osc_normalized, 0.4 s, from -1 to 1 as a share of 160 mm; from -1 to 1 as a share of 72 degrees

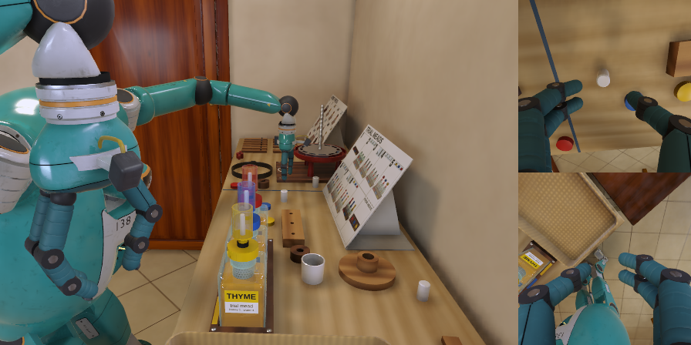R 303 -430 337, 1 -1 -100, -64 -77 0, 32, tips 0 -25 145, 12 24 146, -12 24 146. L 514 485 108, 0 -1 -100, -16 -99 1, 52, tips 0 35 145, 12 -34 146, -12 -34 146. Base. Camera 461 -728 544, -3 94 -34, 100 3 0

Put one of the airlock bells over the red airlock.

[0.000, 0.000, 0.000, 0.000, 0.000, 0.000, 0.50, 0.000, 0.000, 0.000, 0.000, 0.000, 0.000, 0.000, 0.000, 0.000, 0.002, 0.010, -0.083, 0.000, 0.000, 0.000, 0.17, 0.000, 0.000, 0.000, 0.000, 0.000, 0.000, 0.000, 0.000, 0.000, 0.000, 0.000, 0.000]
